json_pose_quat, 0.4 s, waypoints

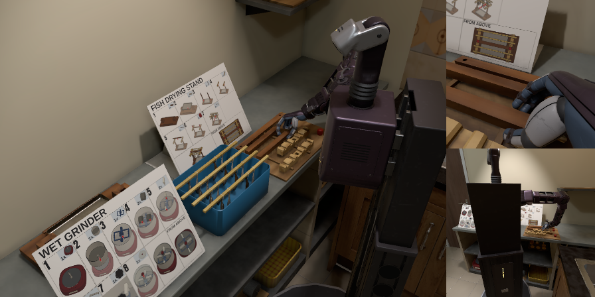R 264 -463 36, 23 52 -82, 91 -41 0, 27, tips 12 20 104, 20 59 105, 5 60 106, -9 34 55, -18 33 50. Base. Camera 151 1041 1079, 19 -78 -60, -97 -24 1
{"arm": {"position": [0.264, -0.463, 0.036], "rotation": [0.164, -0.800, -0.519, -0.251], "gripper": 0.027, "thumb": [0.012, 0.020, 0.104], "index": [0.020, 0.059, 0.105], "middle": [0.005, 0.060, 0.106], "ring": [-0.009, 0.034, 0.055], "little": [-0.018, 0.033, 0.050]}, "base": [0.000, 0.000, 0.000]}

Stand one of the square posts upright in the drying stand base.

{"arm": {"position": [0.263, -0.463, 0.036], "rotation": [0.164, -0.801, -0.519, -0.250], "gripper": 0.016, "thumb": [0.013, 0.026, 0.104], "index": [0.020, 0.055, 0.105], "middle": [0.005, 0.052, 0.105], "ring": [-0.009, 0.033, 0.055], "little": [-0.017, 0.033, 0.049]}}
